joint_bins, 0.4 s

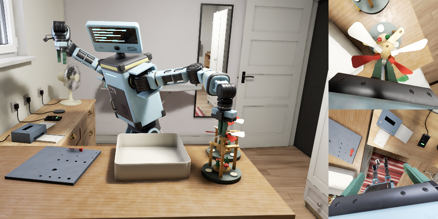R joints 138 28 -78 89 -60 114 -109, 412 -134 490, 0 0 -100, 0 -100 0, 110. L joints 84 130 -91 62 113 -81 -59, -57 821 226, 0 1 -100, -19 98 0, 10. Torso joints 473. Base. Camera 870 1632 666, -56 -78 -27, -82 58 3

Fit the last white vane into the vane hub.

128 128 128 128 128 128 128 255 131 127 124 127 128 130 127 0 128 128 128 128
